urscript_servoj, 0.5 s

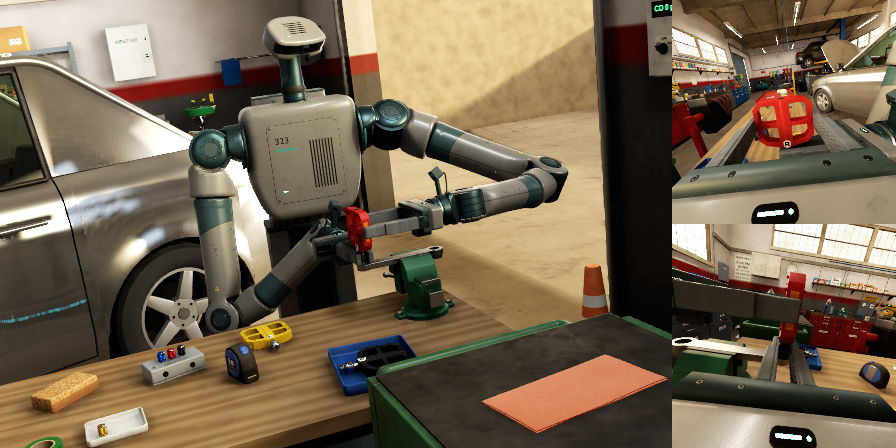R joints 11 7 -65 132 -58 -72 -132, 506 47 960, 99 15 0, 15 -99 0, 17. L joints 44 56 -60 124 143 -22 103, 499 51 1026, 14 -99 0, -99 -14 0, 99. Torso joints 675. Base. Camera 2030 -234 1398, -96 15 -22, 18 97 -13
servoj([0.1986, 0.1277, -1.1321, 2.3073, -1.0068, -1.2531, -2.2964]) # right
rq_move(220) # right
servoj([0.7695, 0.9815, -1.0427, 2.1601, 2.4958, -0.3925, 1.7928]) # left
rq_move(57) # left
set_torso([0.675])
set_base([0.000, 0.000, 0.0000])

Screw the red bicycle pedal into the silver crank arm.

servoj([0.2650, 0.2823, -1.1237, 2.3894, -0.7754, -1.1276, -2.2733]) # right
rq_move(177) # right
servoj([0.7682, 0.9794, -1.0420, 2.1584, 2.4970, -0.3954, 1.7914]) # left
rq_move(77) # left
